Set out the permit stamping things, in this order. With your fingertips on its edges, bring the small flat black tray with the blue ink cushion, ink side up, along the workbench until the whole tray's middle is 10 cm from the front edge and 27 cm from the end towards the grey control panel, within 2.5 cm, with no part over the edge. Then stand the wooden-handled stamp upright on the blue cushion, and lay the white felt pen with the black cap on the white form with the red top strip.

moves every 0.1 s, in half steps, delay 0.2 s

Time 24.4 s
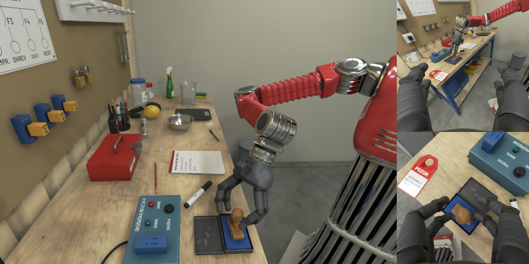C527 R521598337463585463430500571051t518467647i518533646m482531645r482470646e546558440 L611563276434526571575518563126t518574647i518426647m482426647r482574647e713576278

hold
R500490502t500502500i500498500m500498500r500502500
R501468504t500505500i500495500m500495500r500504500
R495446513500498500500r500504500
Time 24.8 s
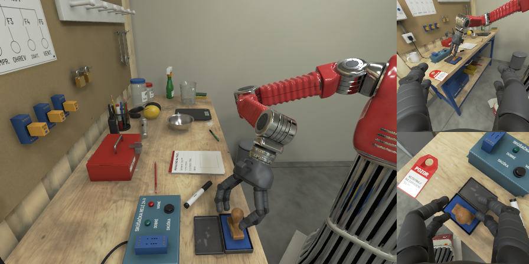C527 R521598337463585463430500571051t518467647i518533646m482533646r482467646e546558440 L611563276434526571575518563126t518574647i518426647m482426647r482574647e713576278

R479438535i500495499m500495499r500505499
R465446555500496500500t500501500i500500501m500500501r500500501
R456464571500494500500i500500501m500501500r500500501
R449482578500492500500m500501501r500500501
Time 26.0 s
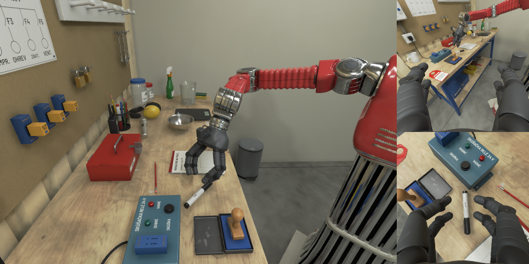C527 R499597371468586460422500562041t518471647i518529647m482529647r482471647e550546470 L611563276434526571575519563126t518574647i518426647m482426647r482574647e713576278

hold
R500502502
hold
hold
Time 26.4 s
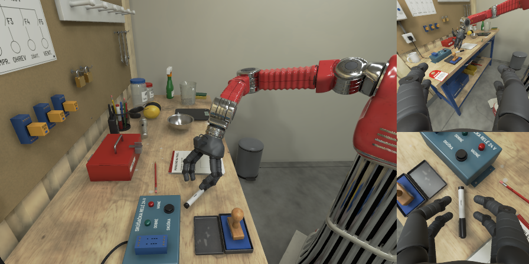C527 R498603373469586459421500561041t518471647i518529647m482529647r482471647e551547471 L611563276434526571575519563126t518574647i518426647m482426647r482574647e713576278

hold
R502512498500498500500t500502500i500497500m500497500r500503500
R501528496t500505500i500494500m500494500r500506500
R499536494500498500500t500505500
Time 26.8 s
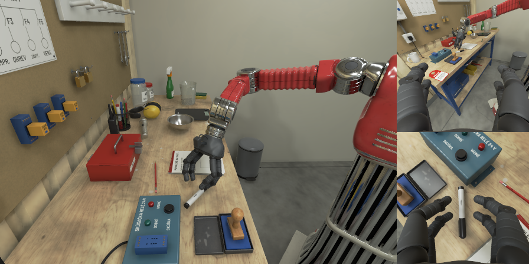C527 R498604373469586459421500561041t518471647i518529647m482529647r482471647e551547471 L611563276434526571575519563126t518574647i518426647m482426647r482574647e713576278

R499534494t500505500i500495500m500495500r500505500
R500526498500498500500t500503499i500494498m500494498r500505498
R500518498t500501500i500498500m500498500r500502500
Rt500501500
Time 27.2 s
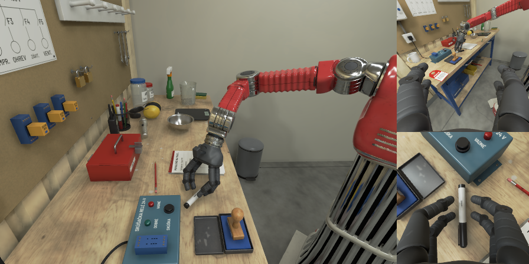C527 R498612372469586459420500560029t518477647i518522647m482523647r482477647e551550470 L611563276434526571575518563126t518574647i518426647m482426647r482574647e713576278

hold
R500498502i500501500
Rm500501500
Rm500502500
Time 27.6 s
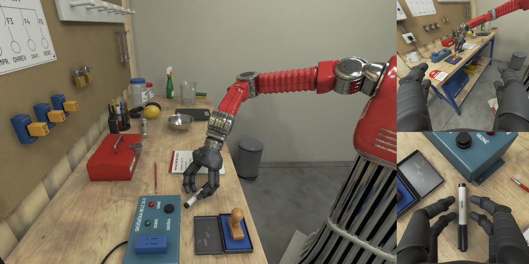C527 R497613371470586459420500559026t518479646i518521647m482521647r482479647e551551469 L611563276434526571575519563126t518574647i518426647m482426647r482574647e713576278

Rr500499500
hold
hold
R500504502t500503500i500496500m500497500r500504500
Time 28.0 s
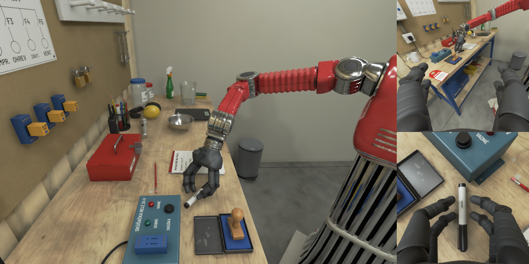C527 R497613371470586459420500559027t518479646i518522647m482522646r482479647e551551469 L611563276434526571575519563126t518574647i518426647m482426647r482574647e713576278

R502508502t500504500i500495500m500496500r500505500
R502510500t500504500i500495500
Rt500504500i500495500m500495500r500505500
R498510502t500504500i500495500r500505500
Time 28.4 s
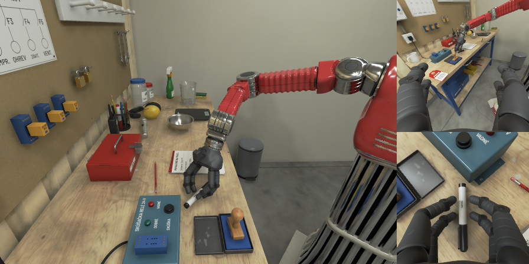C527 R498613371469586458420500559020t518482646i518518647m482520646r482480647e551551469 L611563276434526571575519563126t518574647i518426647m482426647r482574647e713576278

Rt500504500i500495500m500495500r500505500
Rt500504500i500495500m500495500r500505500
Rt500504500i500495500m500495500r500506500
Rt500504500i500495500m500495500
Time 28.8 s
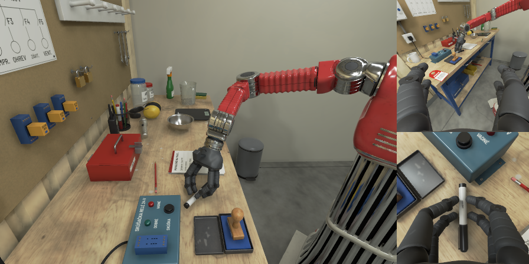C527 R498613371470586458420501559010t518487646i518513647m482517647r482481647e551551469 L611563276434526571575519563126t518574647i518426647m482426647r482574647e713576278

Rt500504500i500495500m500495500r500506500
Rt500504500i500495500m500495500r500506500
Rt500504501m500500499r500502500
Rt500501499i500497498m500496498r500505498
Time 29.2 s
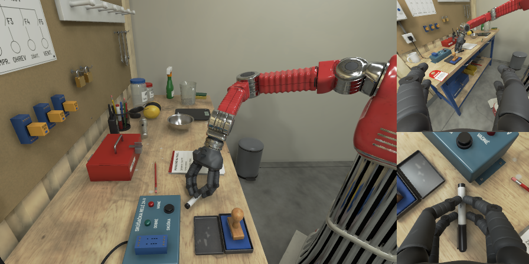C527 R498613371470586458420501559000t518492646i518507647m482513647r482482647e551551469 L611563276434526571575519563126t518574647i518426647m482426647r482574647e713576278

Rt500504497i500492495m500491496r500511496
Rt500502498i500495497m500494498r500508498
R499506504
R499490504
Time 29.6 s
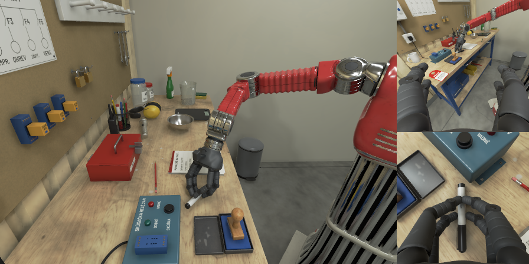C527 R498614371470586458420501559000t518493646i518505646m482512646r482483646e551551469 L611563276434526571575519563126t518574647i518426647m482426647r482574647e713576278

R498472502r500507498
R500454500
R502450500
R502468500
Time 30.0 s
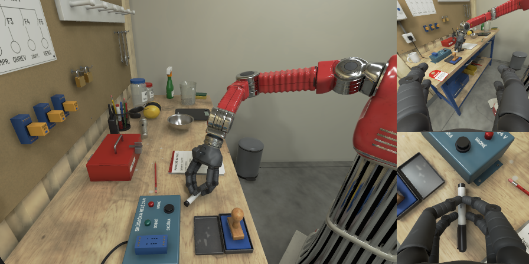C527 R497610371470586459420500560000t518492646i518505646m482512646r482483647e551550469 L611563276434526571575518563126t518574647i518426647m482426647r482574647e713577277

hold
R500498502
hold
hold
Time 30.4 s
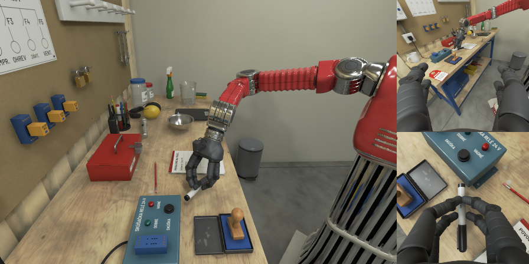C527 R497605371470586459420500559000t518492646i518505646m482512646r482483647e551548470 L611563276434526571575519563126t518574647i518426647m482426647r482574647e713576277

hold
R499486523
R498476546500502500500t500502499
R497476564500510500500
